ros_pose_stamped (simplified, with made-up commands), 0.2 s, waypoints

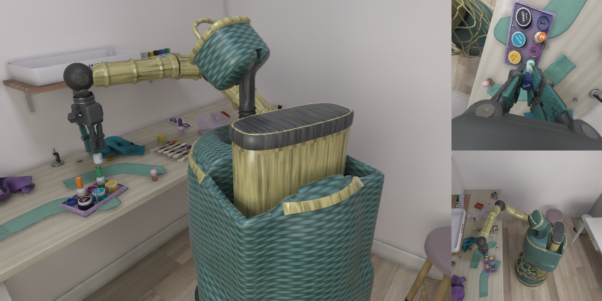R 497 332 170, 0 -1 -100, 83 55 0, 14. Base. Camera -613 392 597, 81 -40 -42, -46 -89 -4
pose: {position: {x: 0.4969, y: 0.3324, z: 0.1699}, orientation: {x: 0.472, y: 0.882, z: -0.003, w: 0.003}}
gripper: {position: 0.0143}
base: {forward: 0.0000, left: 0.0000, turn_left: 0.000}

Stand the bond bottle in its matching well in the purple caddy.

pose: {position: {x: 0.4714, y: 0.3799, z: 0.1690}, orientation: {x: 0.468, y: 0.884, z: -0.003, w: 0.003}}
gripper: {position: 0.0102}
